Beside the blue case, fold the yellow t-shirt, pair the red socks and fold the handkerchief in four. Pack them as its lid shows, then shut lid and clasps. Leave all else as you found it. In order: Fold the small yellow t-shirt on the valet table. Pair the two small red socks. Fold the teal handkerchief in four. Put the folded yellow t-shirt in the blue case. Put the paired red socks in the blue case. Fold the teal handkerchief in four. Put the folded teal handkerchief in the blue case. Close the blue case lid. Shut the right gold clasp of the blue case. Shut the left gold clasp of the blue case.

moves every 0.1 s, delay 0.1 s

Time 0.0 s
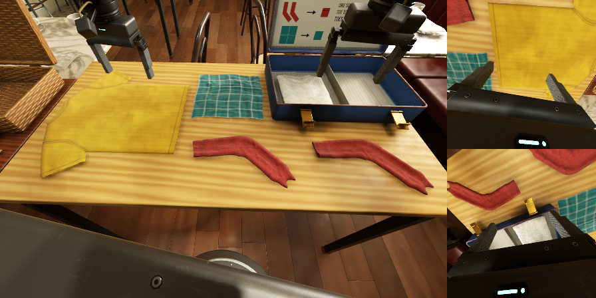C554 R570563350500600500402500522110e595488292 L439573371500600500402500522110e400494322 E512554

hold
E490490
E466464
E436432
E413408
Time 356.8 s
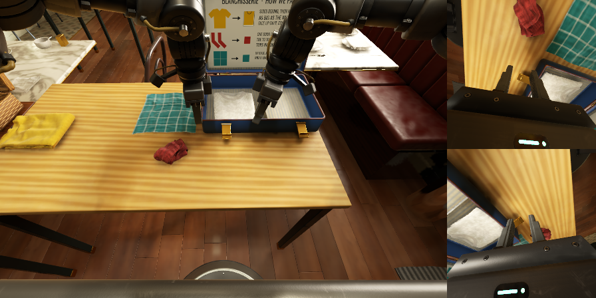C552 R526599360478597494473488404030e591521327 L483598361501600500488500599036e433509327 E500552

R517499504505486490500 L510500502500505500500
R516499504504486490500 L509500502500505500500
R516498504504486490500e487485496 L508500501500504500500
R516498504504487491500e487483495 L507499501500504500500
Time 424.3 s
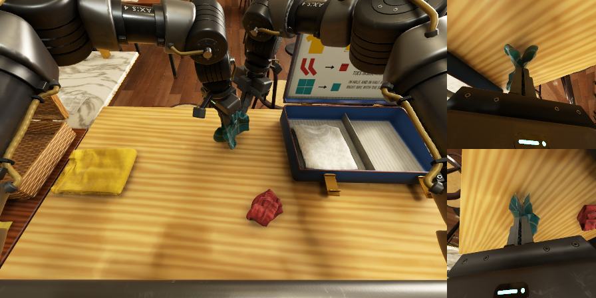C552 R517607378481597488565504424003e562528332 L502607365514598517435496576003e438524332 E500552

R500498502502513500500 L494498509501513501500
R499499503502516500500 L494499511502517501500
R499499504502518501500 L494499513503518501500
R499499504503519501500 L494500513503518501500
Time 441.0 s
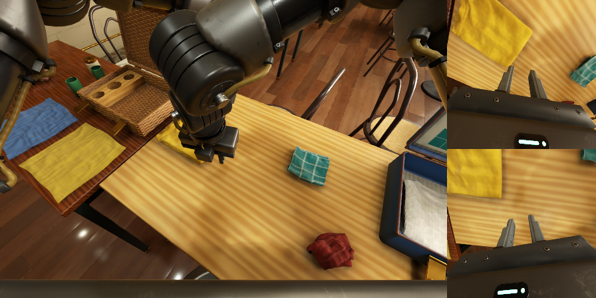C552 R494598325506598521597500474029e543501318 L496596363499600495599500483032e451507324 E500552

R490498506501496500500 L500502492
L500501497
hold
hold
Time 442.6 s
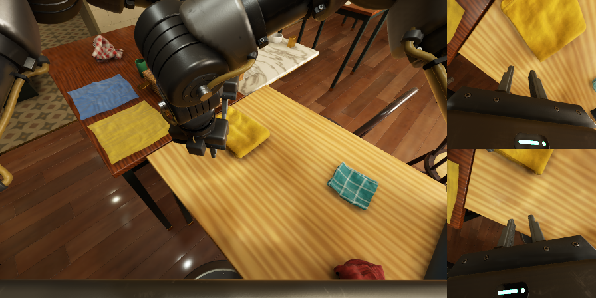C552 R490597327504597522598500481029e538501318 L496597359499600495598500480032e446507322 E500552

B489499582
B489499584
B489499580
B489499581
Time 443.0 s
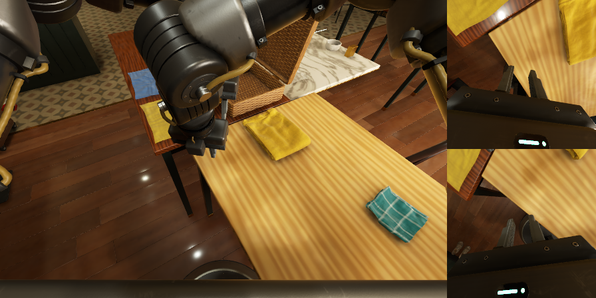C552 R490597327504597522598500481029e541501318 L496597359499600495598500480032e449507324 E500552

B489499577
B490499571
B491499565
B492499560
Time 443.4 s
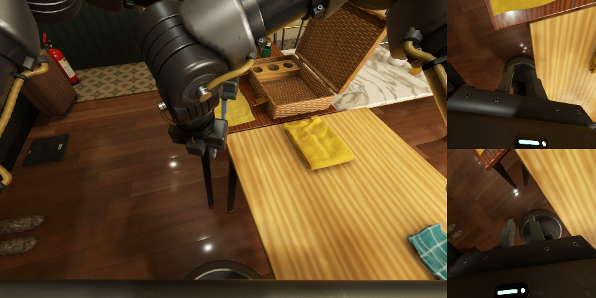C552 R490597327504597522598500481029e541501318 L496597359499600495598500480032e449507324 E500552

B493500552
R501500500 L501500500 B494500543
B496500534
L502500500 B497500525
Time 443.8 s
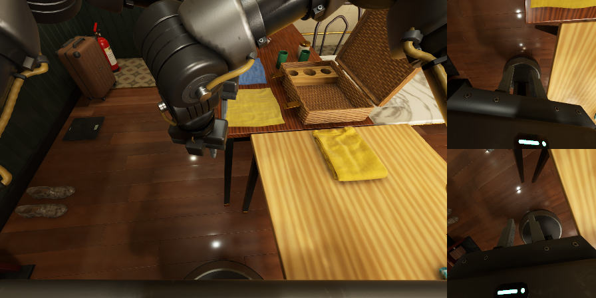C552 R490597327504597522598500481029e541501318 L496597359499600495598500480032e449507324 E500552

B498500514
R502500501 L502500500 B501500505
R502500500 L502500500 B510500501
B522500499
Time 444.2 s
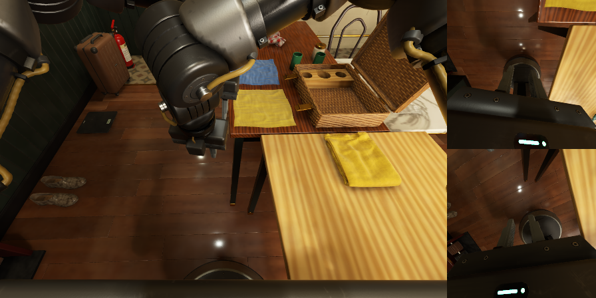C552 R490597327504597522598500481029e541501318 L496597359499600495598500480032e449507324 E500552

B535500500
B546500500
B556500500
B562500500
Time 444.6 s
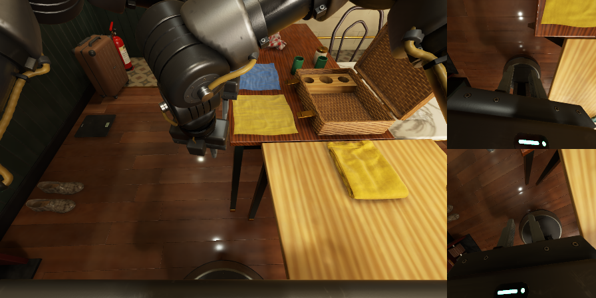C552 R490597327504597523598500481029e541502318 L496597360499600495598500480032e449507325 E500552

B564500501
B565500500
B561500500
B556500500
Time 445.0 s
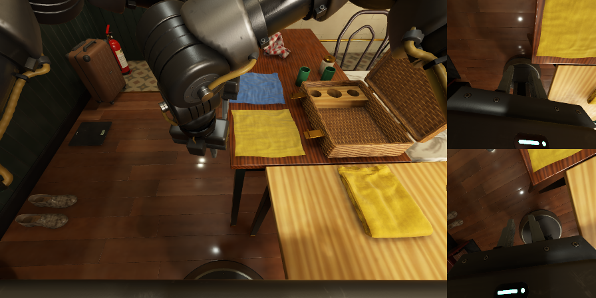C552 R490597327504597522598500481029e541501318 L496597359499600495598500480032e449507324 E500552

B547500500
B536500500
B523500500
B511500500
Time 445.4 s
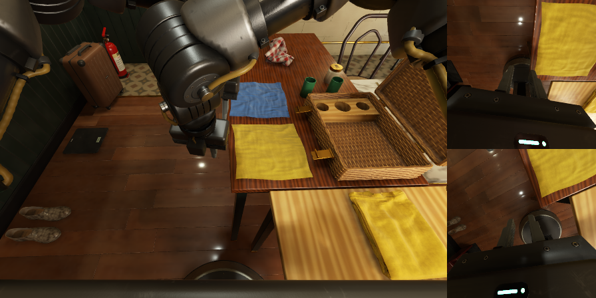C552 R490598327504598522598500481029e541501317 L496598359499600495598500480032e449507323 E500552

B502500496
B500500490
B500500481
B501500473
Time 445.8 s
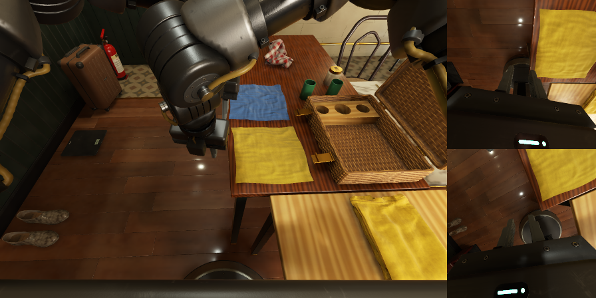C552 R490597327504597522598500481029e542502318 L496597360499600495598500480032e450507325 E500552

R502500502500501500500 B501500465
L501500500 B501500459
L501499499 B501500452
B502500446
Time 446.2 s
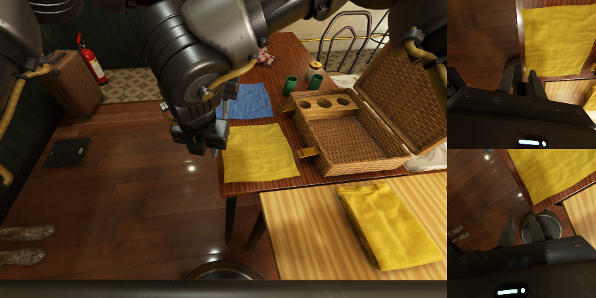C552 R490597327504597522598500480029e541501317 L496597359499600495598500480032e450507324 E500552

L501500500 B502500440
B502500434
L501500500 B502500429
R501500499 B503500425
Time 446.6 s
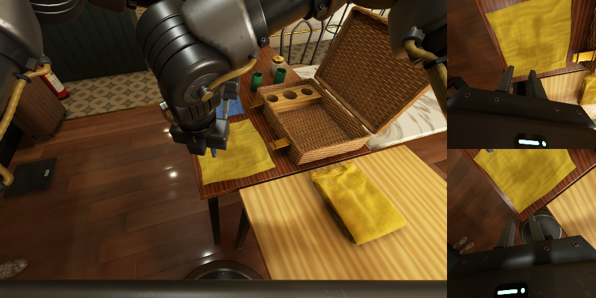C552 R490597327504597522598500480029e542501317 L497597359499600495598500480032e450507324 E500552

L501499499 B503500422
B503500419
B502500416
B502500415
